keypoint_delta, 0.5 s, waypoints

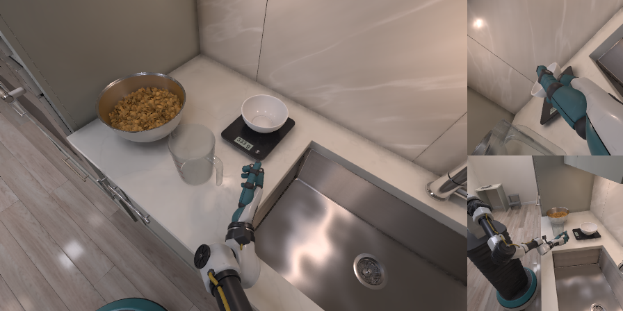R 14 533 332, -54 0 84, 84 0 54, 0, tips 64 96 80, 23 80 105, 5 84 111, -14 79 106, -32 69 91. Camera 1550, 3 81 58, 100 -4 0

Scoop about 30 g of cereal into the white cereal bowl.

R484501519499499498499499499i500500500m500500500r500500500l499501500
